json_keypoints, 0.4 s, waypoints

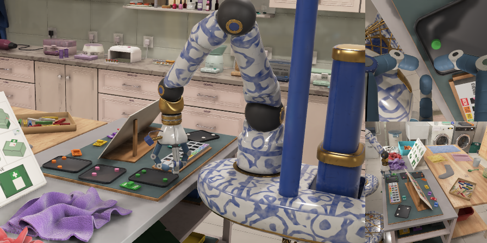R 301 90 49, -7 -1 -100, 60 -80 -3, 23, tips 0 -19 132, 17 10 132, -17 10 132. Base. Camera -312 1440 608, 39 -88 -26, -91 -41 4
{"arm": {"points": [308.6, 90.5, 168.4, 287.6, 106.8, 49.4, 313.8, 72.3, 47.9], "thumb": [0.0, -19.4, 132.5], "index": [17.2, 9.9, 132.4], "middle": [-17.1, 9.6, 132.3]}, "base": [0.0, 0.0, 0.000]}

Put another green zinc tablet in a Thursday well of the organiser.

{"arm": {"points": [307.2, 100.7, 142.3, 285.4, 118.7, 23.7, 309.8, 83.9, 21.6], "thumb": [0.0, -19.3, 132.5], "index": [17.4, 10.2, 132.6], "middle": [-17.4, 9.7, 132.5]}, "base": [-0.1, 0.0, 0.000]}
